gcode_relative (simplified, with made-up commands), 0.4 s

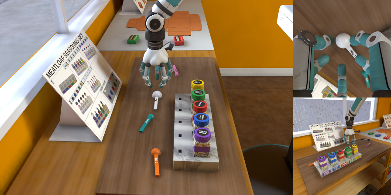R 654 64 81, 0 0 -100, 1 100 0, 56, tips 0 -36 147, 34 -11 147, 21 29 146, -21 29 147, -34 -11 146. Base. Camera 571 1114 660, 10 -84 -53, -99 -9 -4

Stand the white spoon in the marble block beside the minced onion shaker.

G91 G1 X-0.2 Y0.7 Z-5.9 A0.0 B0.0 C0.0 S55.3
